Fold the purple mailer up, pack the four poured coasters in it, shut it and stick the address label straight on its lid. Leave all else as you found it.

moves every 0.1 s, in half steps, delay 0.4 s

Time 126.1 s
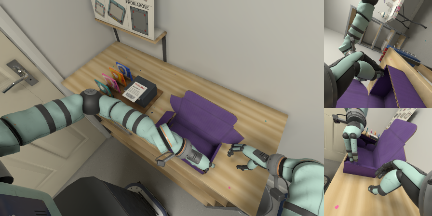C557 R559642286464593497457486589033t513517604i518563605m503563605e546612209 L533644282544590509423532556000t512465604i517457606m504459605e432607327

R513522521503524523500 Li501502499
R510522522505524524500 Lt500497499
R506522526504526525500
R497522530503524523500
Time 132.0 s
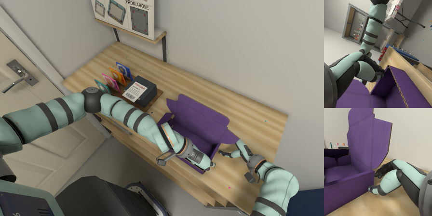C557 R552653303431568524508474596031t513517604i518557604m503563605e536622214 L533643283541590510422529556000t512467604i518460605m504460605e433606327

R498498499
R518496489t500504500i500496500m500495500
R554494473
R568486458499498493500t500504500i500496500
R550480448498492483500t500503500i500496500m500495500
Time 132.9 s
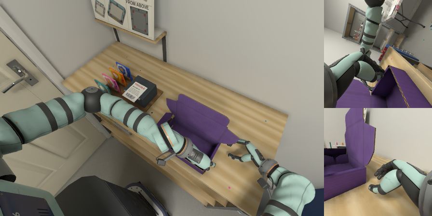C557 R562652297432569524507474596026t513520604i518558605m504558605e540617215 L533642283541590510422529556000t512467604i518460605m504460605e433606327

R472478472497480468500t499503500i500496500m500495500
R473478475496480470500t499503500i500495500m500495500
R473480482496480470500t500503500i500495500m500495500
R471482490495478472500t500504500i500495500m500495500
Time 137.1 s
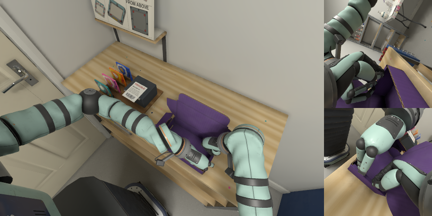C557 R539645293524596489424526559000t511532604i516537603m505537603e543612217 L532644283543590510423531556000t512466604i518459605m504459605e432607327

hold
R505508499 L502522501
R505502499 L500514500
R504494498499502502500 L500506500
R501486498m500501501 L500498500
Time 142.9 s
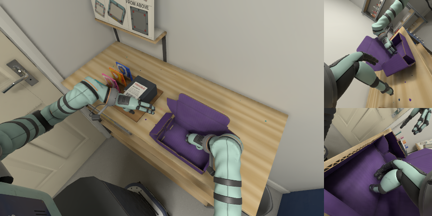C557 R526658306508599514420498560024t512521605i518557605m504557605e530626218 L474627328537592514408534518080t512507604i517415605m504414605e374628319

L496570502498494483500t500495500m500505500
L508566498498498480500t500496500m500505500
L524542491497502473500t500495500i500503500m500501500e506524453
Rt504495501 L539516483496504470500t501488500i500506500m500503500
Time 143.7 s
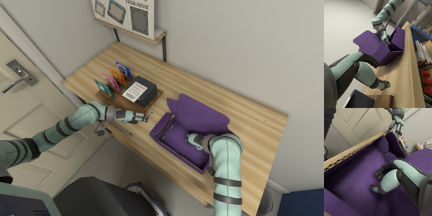C557 R526658306508599514420498560024t512521604i518558605m504557605e530626218 L469649329556581515417556508050t513492605i517430605m504428605e363640293

L552486486495520481500i500499500
L545476489497520489500
Rt505497501 L541474489499518495500
Ri501509502 L539476488500516500500
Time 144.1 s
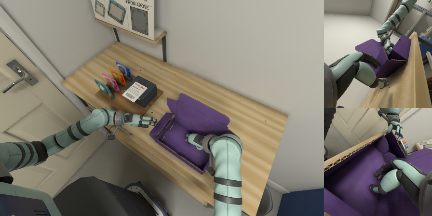C557 R526658306508599514420498560024t512521604i518557605m504557605e530626218 L481649324574567506433573513047t513490605i518431605m504430605e371643292

L535486490503514506500
L529500494505514512500
L523506497509512521500
Rt505498501 L520508498514512529500t500498500
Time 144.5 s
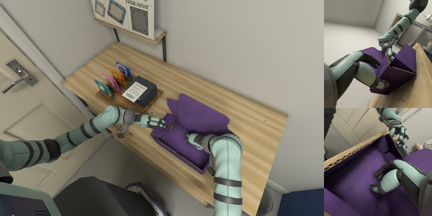C557 R526658306508599514420498560024t512521604i518557605m504557605e530626218 L491645321581559493444580520049t513491605i518430605m504430605e381644295

L518508501515512530500
L516508504517512530500
Rt505498501 L515506502517512530500t500497500
L513506501516510528500
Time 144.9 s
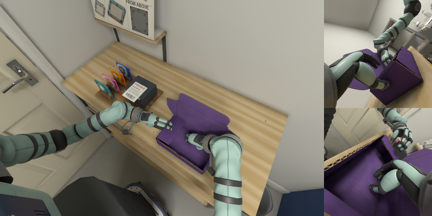C557 R526658306508599514420497560024t512521605i518557606m504557605e530626218 L498645318571569488437571532050t512492605i518430605m504430605e387639309

Rt505499501 L508504502511506518500
Ri500508501 L503500502
Rt505499500 Lt500497500
hold
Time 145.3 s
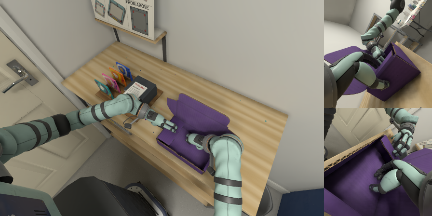C557 R526658306508599514420498560023t512521605i518557606m504557605e530625218 L500647319555583491427553544050t513492605i518430605m504430605e391632318

Rt506498500
Rt506499500
L502500501
Ri500507501 L501500503
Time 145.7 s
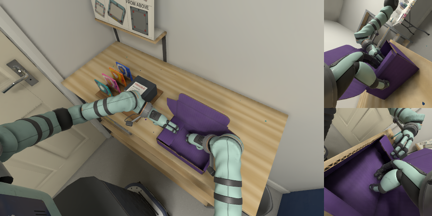C557 R526658306508599514420498560023t512521605i518557605m504557605e530625218 L501648319548587494425545548049t513491605i518430605m504430605e393629322

L501500503
Rt506500500
hold
L502500501
L503502502503502506500t500499500m500505500
Rt507501501i500506502 L506504501512508519500
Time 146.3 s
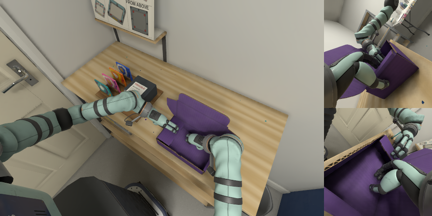C557 R526658306508599514420498560023t512521604i518557605m504557605e530626218 L500648319548587494425545548048t513491605i518430605m504430605e393629322

L507506499519508527500t500501500m499505500
L507506499520504530500
L505506499520502530500t500492499i500505500
Rt507501500 L503506499520500530500
Ri500506501 L502504501519500527500t500490499i500505500
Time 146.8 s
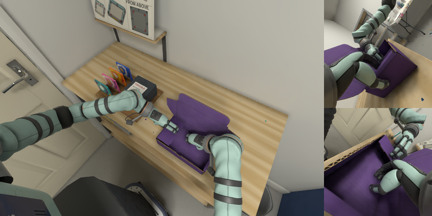C557 R526658306508599514420498560024t512521604i518557605m504557605e530625218 L501649320540592498423534554046t513491605i518430605m504434605e397625326

L502502501515500522500t500491499i500505499m501504499
L502502501511500518500t500491499i500506499m501505499
Rt507502500i500505501 L502502501509500512500t500491499i500507499
L500502500509500512500t500490499i500507500m500504500
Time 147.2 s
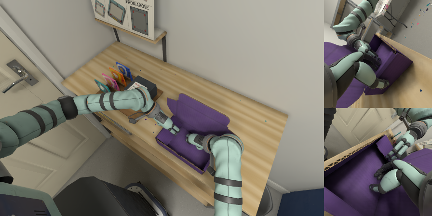C557 R526658306508599514420498560023t512521605i518557606m504557605e530625218 L501651320521597511419511558042t513488604i518433605m503435605e403619330

L500502500507500511500t500489498i500506499m500504499
L500504500506500510500t501489498i500507499m500505499
L502504501506500510500t501488498i500507499m500505499
Rt508502500 L502506501507500508500t501488497i500507499
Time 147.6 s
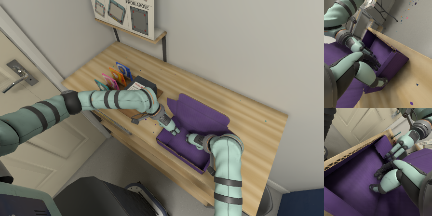C557 R526658306508599514420498560023t512521605i518557606m504557605e530625218 L500652320507598520419494558032t513483604i518438604m504439605e408615332

L500506500505500507500t501486497i499507499m500504500
Ri500504501 L500506500503500506500t501485496i499507498m500504499
L503506499504500505500t502485496i499507498m500504499
Rt508503500 L503506499502500504500t502484495i500507498m500504499
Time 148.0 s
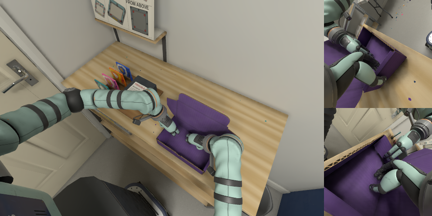C557 R526658306508599514420498560023t512521605i518557606m504557605e530625218 L500652321499597526419484557022t513478603i518444604m504444604e411612333

L503506499501500503500t502483494i500507498m500504499
Rt508504499 L504506498501502503500t502482494m500504500
L504506498501502503500t502481493i500506498m500504499
L504506498501500503500t502480493
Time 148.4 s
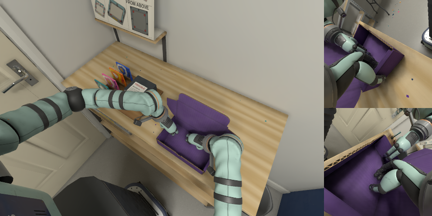C557 R526658306508599514420498560023t512521605i518557606m504557605e530625218 L499654321495595530420478556013t513474603i517449603m504449603e413611333

Ri500504500 Lt503479492i500507498m500504499
Lt503478491
Lt503477490i500508498m500505499
Rt503501500 Lt503475489i499509497m500505498
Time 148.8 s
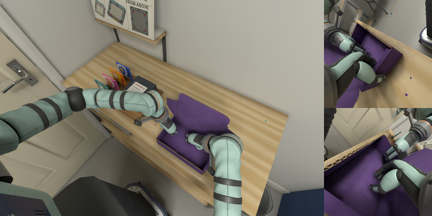C557 R526658306508599514420498560023t513521605i518557605m504557605e530625218 L499654322493595531421475556007t513472603i517453602m504453603e414611333

R502506497t501500501 L504504498497500501500m500505498
R498478496502500501500t500499502 L505504499494498503500t503479492i499506498m500504499
R483448493509500505500t499497502i501503502 L504504500490498506500t503482493i500503499m500502499
R462430483518498508500t496498501i500498501e500512472 L498504499489498507500t502484495i501503499
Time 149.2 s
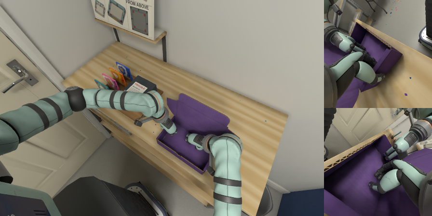C557 R526658306508599514420498560019t518525603i518557605m504557605e530625218 L499655321492595532421475556005t512471603i518454603m504455603e414611333

R443430474526498510500t495498500i500496500 L496504500490496506500t502486495i501502499
R432434475530498512500 L497506501490496506500t502487496i500502499
R426446485528498511500i500498499 L497506501493498505500t502488496
R419462505522498510500 L497506501495498504500i500502500
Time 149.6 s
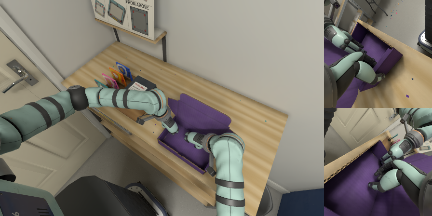C557 R523651305506598518420494560023t517524605i518561606m504557605e532625216 L500655322489596526421475556005t513471603i517454603m503454603e415610333

R413482524514498508500e453526522 L496506500495498504500t502489496
R415500539e448520539 L496506500i500501500
R433506538 Lt502490497i500502499
R466502520
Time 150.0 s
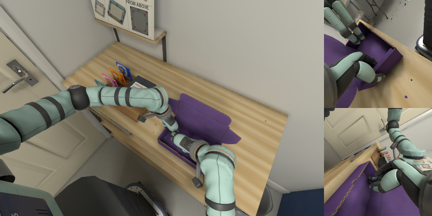C557 R508638302498592538421475556022t513522605i518557606m504557605e528632209 L499655322485597520421476556006t512471603i517453603m503453603e417609333

hold
hold
Li500502500
hold
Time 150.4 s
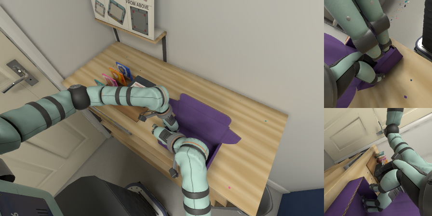C557 R492638309496591542421471554022t513522605i518557605m504557605e518636215 L499655322483597519421476556006t512470603i517452604m503453603e417609333

hold
R499500497
hold
hold
hold
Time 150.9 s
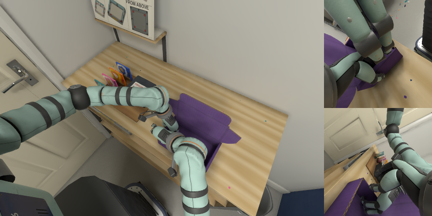C557 R492638310496591542421471554022t513522605i518557605m504557605e518636216 L499655322483597519421475556006t512470603i517452604m503453603e417609333

hold
hold
hold
hold
hold
Lt502491497m501505498
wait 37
Lt501492498i500501500
hold
hold
hold
hold
hold
hold
hold
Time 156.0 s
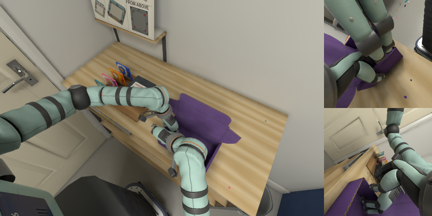C557 R492638309496591542421471554022t513522605i518557605m504557605e518636215 L499655322483597519421475556006t513471604i518452605m504453603e417609333

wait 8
R502498501
R503500502
R504500500
R504500500
R503502502
R501504503
R499504502
R500504500
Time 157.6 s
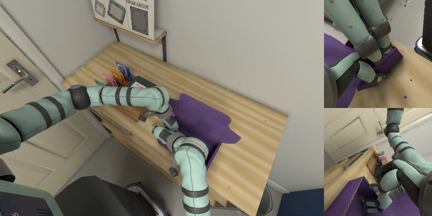C557 R493639310495591542421471554022t513522605i518557605m504557605e518635215 L499655322483597519421475556006t513471604i518452605m504453603e417609333

R500504500
R498502499
R498502499
hold
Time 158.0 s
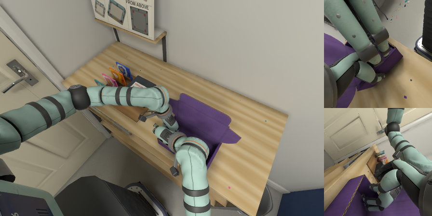C557 R493640310496591542421471554022t513522605i518557605m504557605e518636215 L499655322483597519421475556006t513471604i518452605m504453603e417609333

R498500499
R498502499
R498508499
R500512500
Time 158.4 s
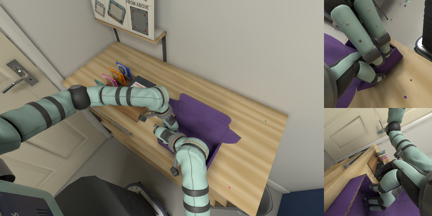C557 R494641311496591542421471554022t513522605i518557605m504557605e517636215 L499655322483597519421475556006t513471604i518452605m504453603e417609333

R500514500
R500516500
R500514500
R498510499
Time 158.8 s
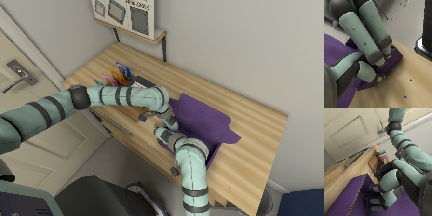C557 R494643311495591542421471554022t513522605i518557605m504557605e517636215 L499655322483597519421475556006t513471604i518452605m504453603e417609333

R498506499
Re507498499
R500500500e514494499
Rm499499499e514492499
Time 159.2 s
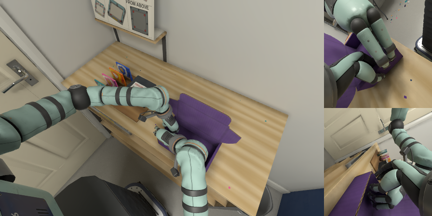C557 R494646311495591542421471554023t513522605i518557605m504557605e516637214 L499655322483597519421475556006t513471604i518452605m504453603e417609333

hold
R499498497m499498499
hold
hold
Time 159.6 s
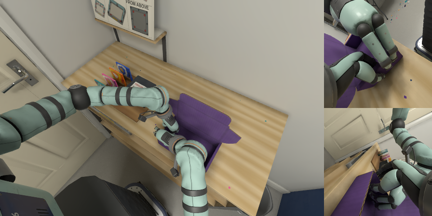C557 R494648311496591542421471554023t513522605i518557605m504558606e517637214 L499655322483597519421475556006t513471604i518452605m504453603e417609333

Ri500499500
hold
Rm501497500
hold
hold
Rm500497499
hold
hold
Rm500497499
hold
Ri500499500
Rm500496498
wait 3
Rm501497499
hold
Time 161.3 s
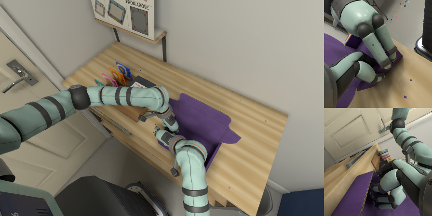C557 R494648311496591542421471554022t513522605i518557606m503557605e518637213 L499655322483597519421475556006t513471604i518452605m504453603e417609333

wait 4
Rm499497499
Ri500501500
hold
hold
Ri500499500
Ri500499500
hold
hold
hold
